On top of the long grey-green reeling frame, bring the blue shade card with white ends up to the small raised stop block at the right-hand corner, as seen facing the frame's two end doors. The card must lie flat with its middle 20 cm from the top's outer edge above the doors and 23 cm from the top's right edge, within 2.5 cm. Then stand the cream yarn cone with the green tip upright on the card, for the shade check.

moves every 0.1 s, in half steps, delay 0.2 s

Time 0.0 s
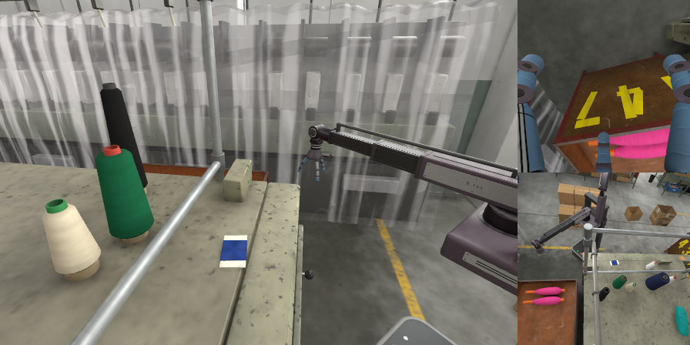C526 R579672586500600500418500442142t500418647i571541647m429541647e594610566

hold
R500496500
R500486500e500486500
R500472500e500472500
R500456500e500458500
R500442500e500448500
R500428500e500442500
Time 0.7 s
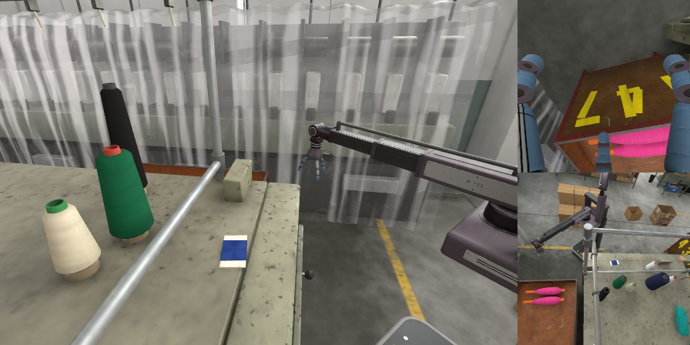C526 R579668586500600500419500442142t500418647i571541647m429541647e594606566

R500428500e500440500
R500426500e500440500
R500428500e500442500
R500426500e500442500
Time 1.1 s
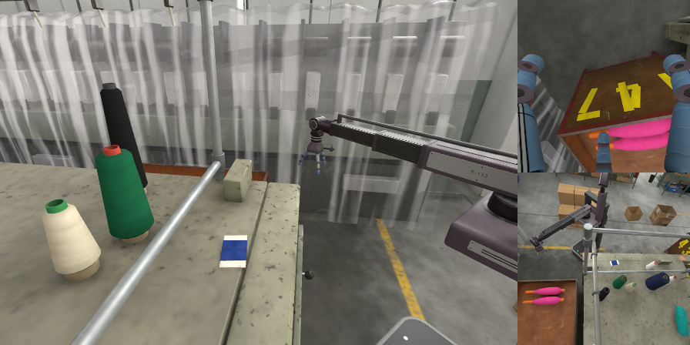C526 R579658586500600500419500442142t500418647i571541647m429541647e594597566

R500426500e500442500
R500426500e500442500
R500428500e500442500
R500428500e500442500
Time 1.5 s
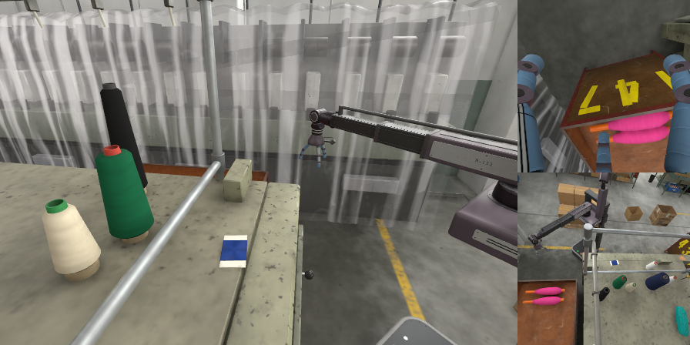C526 R579648586500600500419500442142t500418647i571541647m429541647e594587566

R500428500e500442500
R500432500e500442500
R500442500e500442500
R500458500e500458500
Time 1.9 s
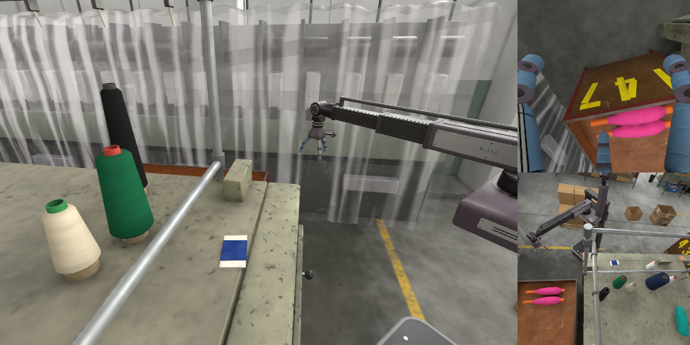C526 R579639586500600500419500442142t500418647i571541647m429541647e594579566

hold
hold
hold
R497500481504510505500t500502500i499499500m501499500
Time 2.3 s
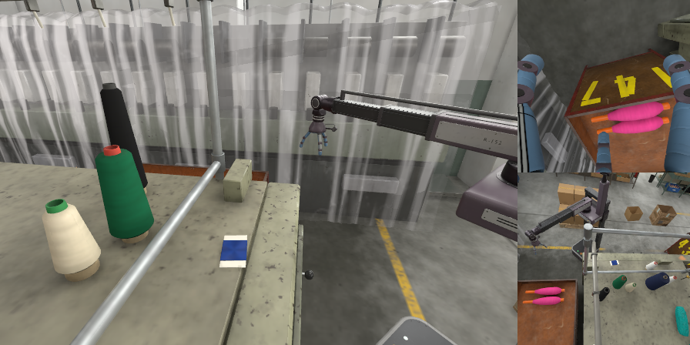C526 R579633586500600500419500442142t500418647i571541647m429541647e594571566

R496500459511522509500t500507500i494497500m506497500
R493498427516536516500t500512500i490494500m510494500
R490494404520546520500t500511500i490495500m510495500
R487492388522552526500t500509499i491495499m509495499
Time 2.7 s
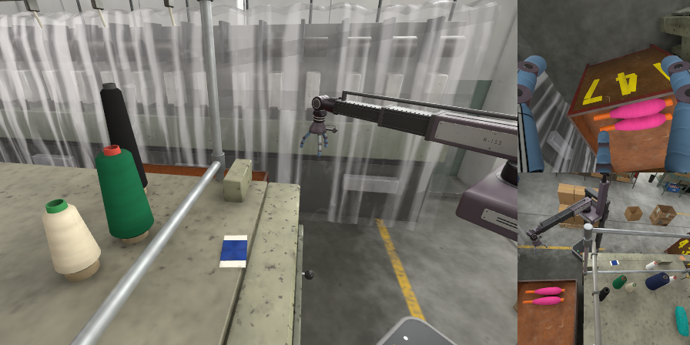C526 R578633581496600505413499450134t500425647i565537647m435537647e596571558

R483488381520556530500t500506500i491495500m509495500
R482484374519556531500t500505500i491494500m509494500
R480480371516556534500t500505500i490494500m510494500
R479476366513554537500t500507500i490494500m510494500
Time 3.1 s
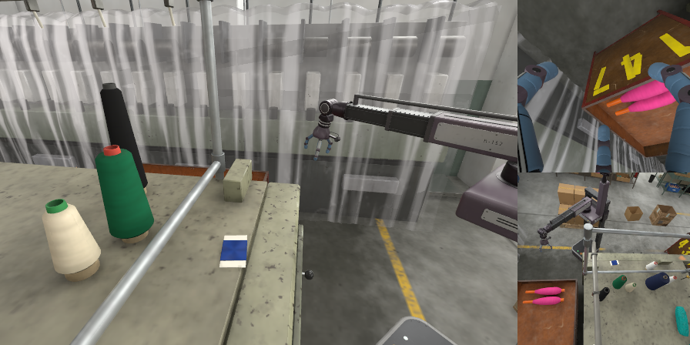C526 R576632565486597517404491474112t500435647i555532647m445532647e600572539

R476476363512554539500t500508500i490494500m510494500
R473474360508552540500t500508500i491495500m509495500
R472472359506550542500t500508500i496498500m504498500
R471470360504546541500t500508500i496498500m504498500
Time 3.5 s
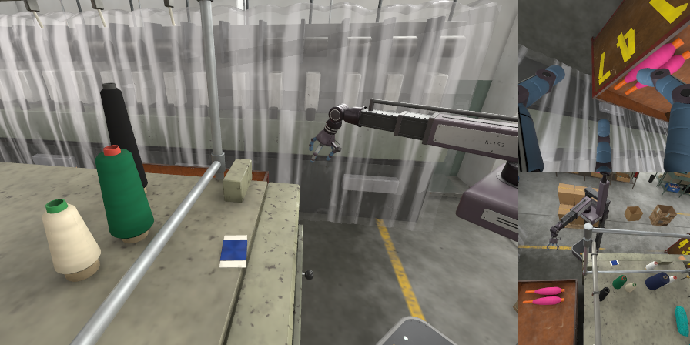C526 R572628543474591531404472503089t500443647i543525647m457525647e606571511

R468468360502542540500t500508500
R468468360500540540500t500501500i495497499m505497499
R466470361498538541500t500509499i485491497m515491497
R466470361497536539500t500503500i500500499m500500499
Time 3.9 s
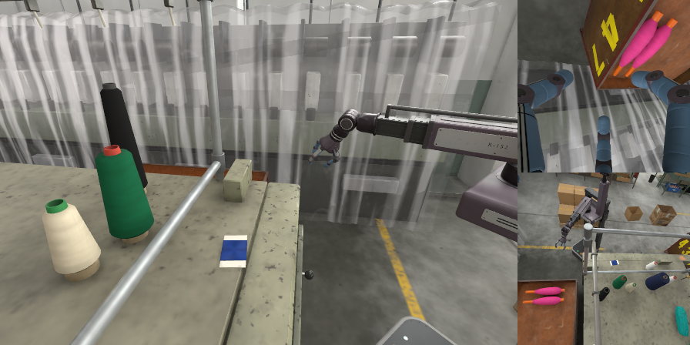C526 R567623520464583542417451526075t500452647i539522647m461522647e610572484

R463472361494532539500t500503500i504502501m496502501
R462472362493530538500
R461474360493528538500
R459474362491526536500m499501500
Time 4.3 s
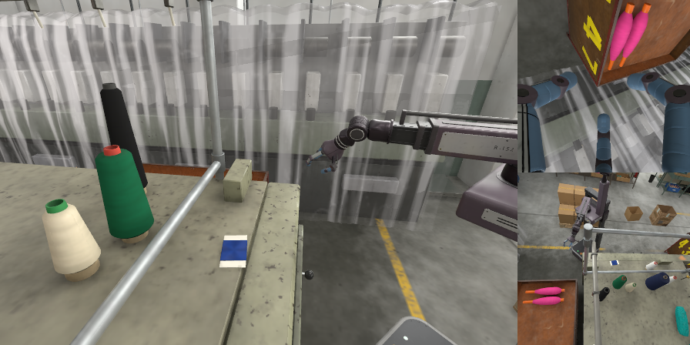C526 R561618498455575549436435542069t500456647i536521646m464521646e611571461

R459476362490524535500
R458476363489522533500
R458478363489520530500
R455478363488518529500
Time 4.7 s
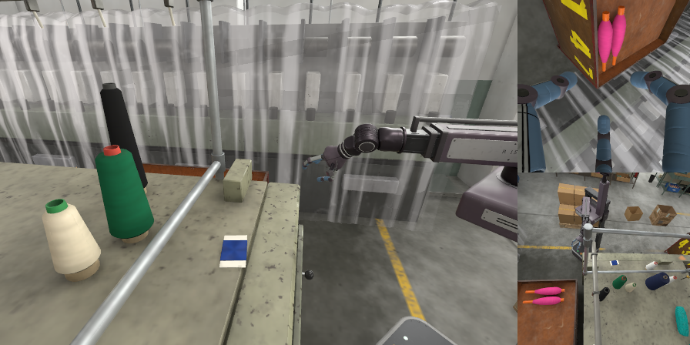C526 R553613472448567553460426554072t500456647i538522647m462522647e610572436

R455480363488518529500
R453482364486516527500
R453484364486514527500
R452486363487512524500
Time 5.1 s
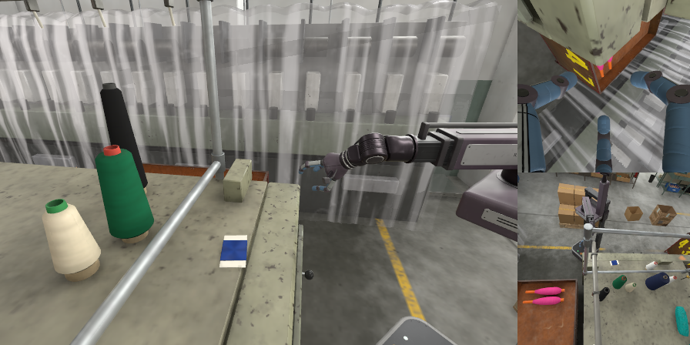C526 R547610452444562554476425561072t500456647i538522647m462522647e607571422

R450486364485512523500
R448488364485512523500
R446488365485512523500
R445488366484512521500
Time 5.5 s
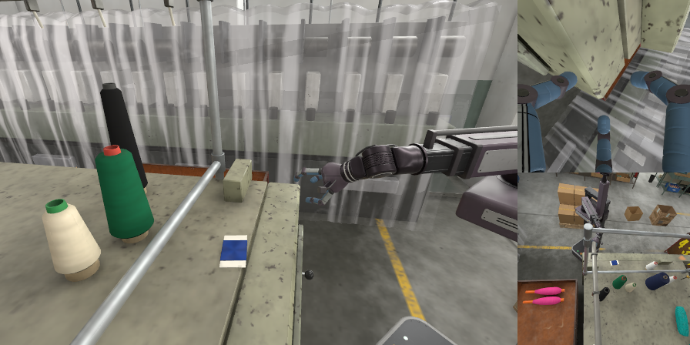C526 R539607430439558554491427568072t500456647i538522647m462522647e601571403

R445488366484510521500
R440490367484510521500
R439490369484510521500
R433490371483510520500
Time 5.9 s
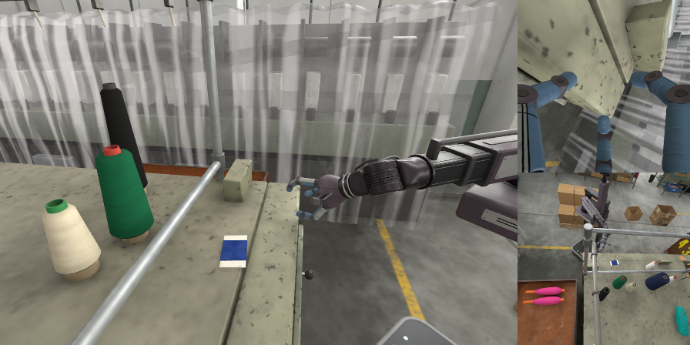C526 R528605405435554553506434575072t500456647i538522647m462522647e592571380

R430492373483510520500
R424492376481510518500
R419494380481510518500
R410498385482508515500
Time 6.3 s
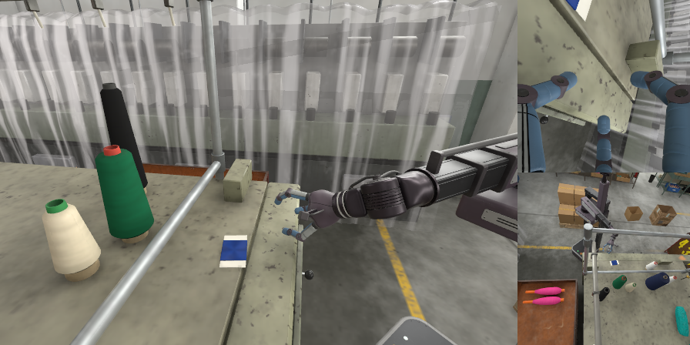C526 R517603384433552552518443580072t500456647i538522647m462522647e581571362

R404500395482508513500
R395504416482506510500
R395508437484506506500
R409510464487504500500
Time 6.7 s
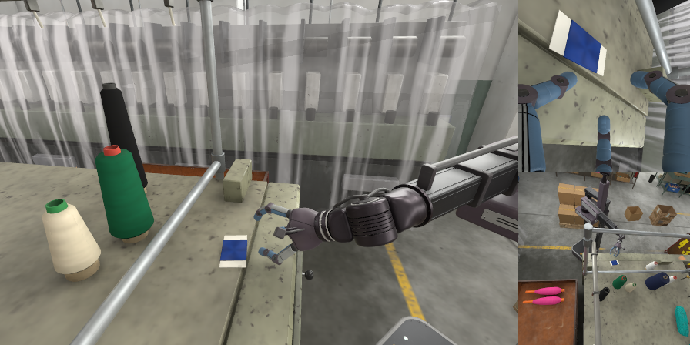C526 R502603366431552551527453584072t500456647i538522647m462522647e566571347

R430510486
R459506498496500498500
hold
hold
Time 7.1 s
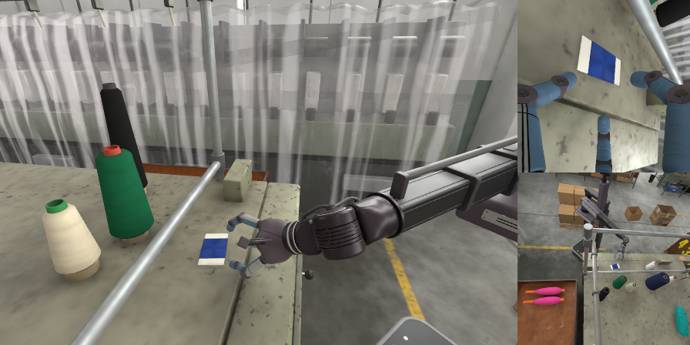C526 R489605361432554549528458586072t500456647i538522647m462522647e553571342

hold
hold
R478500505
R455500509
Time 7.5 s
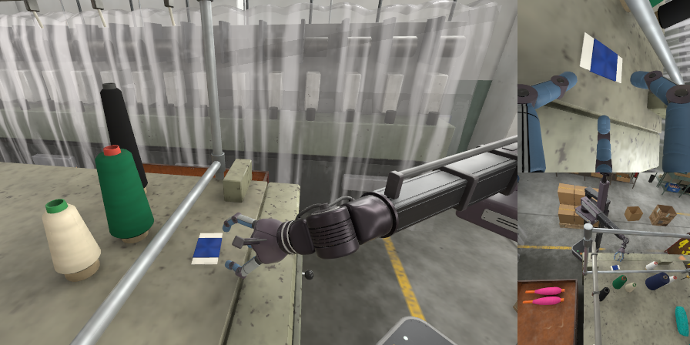C526 R488605361432555549528458586072t500456647i538522647m462522647e552571343

R429502515499500498500
R418504517
R426508515496500495500
R445512512495500494500
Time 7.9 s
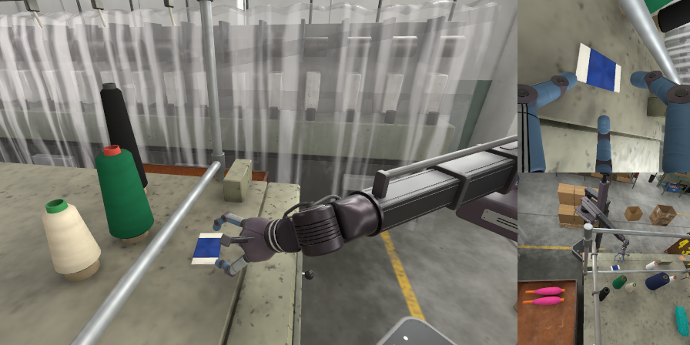C526 R481605363432555548528458587072t500456647i538522647m462522647e547571344

R470510507
hold
hold
hold
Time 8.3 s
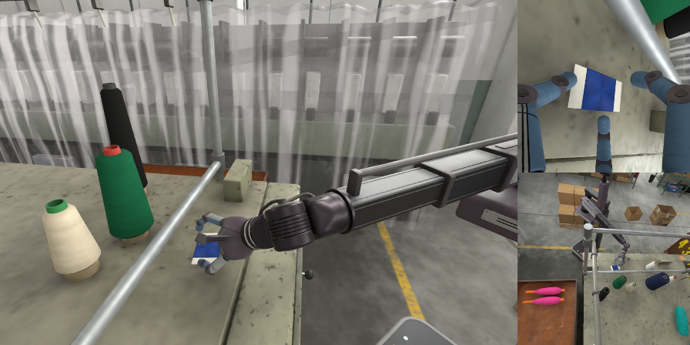C526 R472607365434558547527459587072t500456647i538522647m462522647e536571346

R500500500
R498504501497500497500
R498508501498498494500
R498510501498498494500
R498510501498500494500
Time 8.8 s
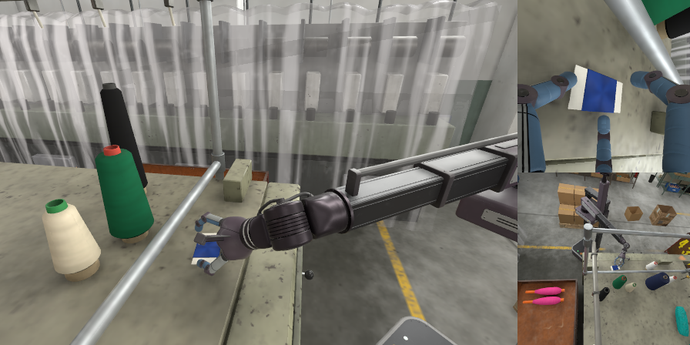C526 R472608365434559547526460588072t500456647i538522647m462522647e535571346

R498508501496500495500
R498508501496500495500
R498508501496500495500
R498508501
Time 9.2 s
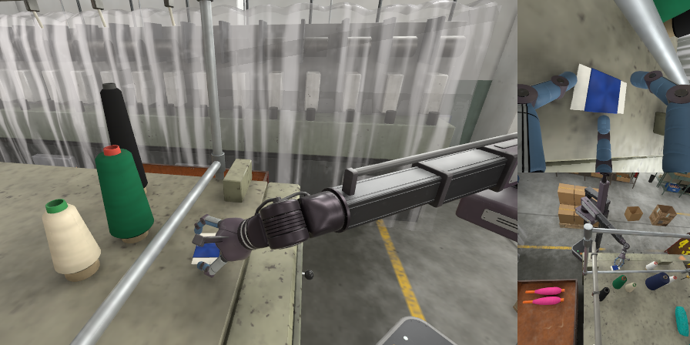C526 R471610365436562545524461589072t500456647i538522647m462522647e534571347

R500508500496500495500
R500500500500500500500
hold
Rm499499500
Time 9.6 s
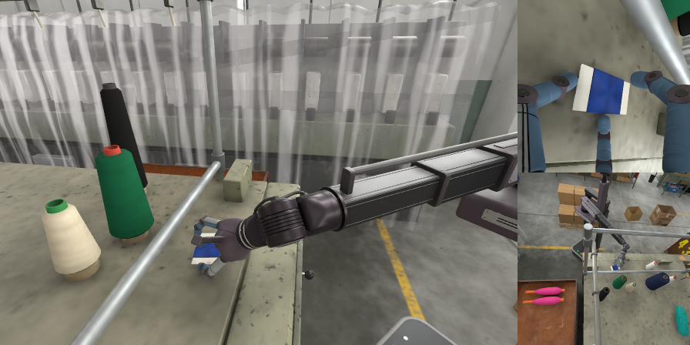C526 R471610365437564544524462589071t500458646i538522647m463523647e533571347

Rt500498501
Rt500497501
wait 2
R495500507
R489500517t500497500
R486500527500504500500
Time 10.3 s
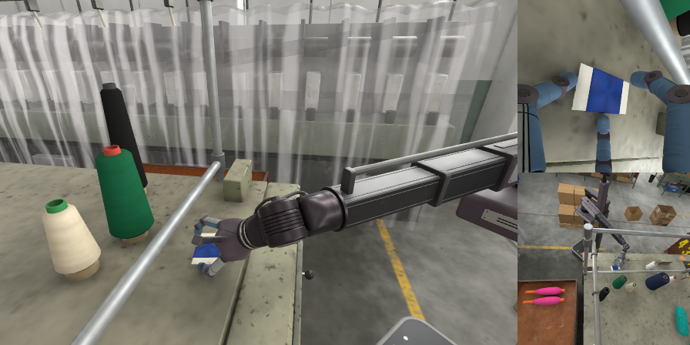C526 R471610365436563545524461589071t500457647i538522647m462522647e534571347

R487500534500508500500
R489500543502524499500
R491500557502544499500
R496500569502558499500
